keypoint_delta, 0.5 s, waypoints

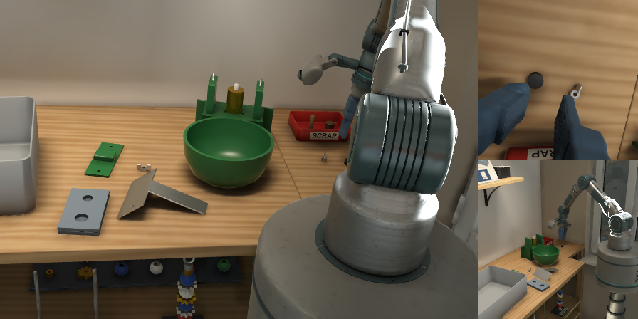R 328 652 1301, -15 99 1, -99 -15 4, 29. Base. Camera 741, 5 50 86, 100 -9 0

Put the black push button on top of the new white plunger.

R513550496499499501500499504 B500500500
